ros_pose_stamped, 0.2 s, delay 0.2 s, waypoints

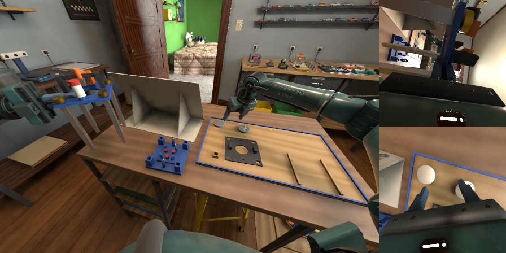R 583 -348 73, 33 2 -94, -3 -100 -3, 74. L 558 246 254, 14 -99 1, -1 1 100, 8. Base. Head -13 38. Camera 114 -20 434, 77 -18 -62, -23 -97 0
right_pose: {position: {x: 0.5830, y: -0.3485, z: 0.0735}, orientation: {x: -0.986, y: 0.016, z: -0.167, w: 0.014}}
right_gripper: {position: 0.0737}
left_pose: {position: {x: 0.5581, y: 0.2459, z: 0.2540}, orientation: {x: 0.702, y: 0.044, z: 0.052, w: 0.709}}
left_gripper: {position: 0.0078}
base: {forward: 0.0000, left: 0.0000, turn_left: 0.000}
head: {pan: -0.232, tilt: 0.662}

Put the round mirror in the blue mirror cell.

right_pose: {position: {x: 0.6012, y: -0.3113, z: 0.0836}, orientation: {x: -0.970, y: -0.111, z: -0.213, w: 0.031}}
left_pose: {position: {x: 0.5578, y: 0.2456, z: 0.2561}, orientation: {x: 0.698, y: 0.043, z: 0.053, w: 0.713}}
left_gripper: {position: 0.0004}
base: {forward: 0.0001, left: -0.0002, turn_left: 0.000}
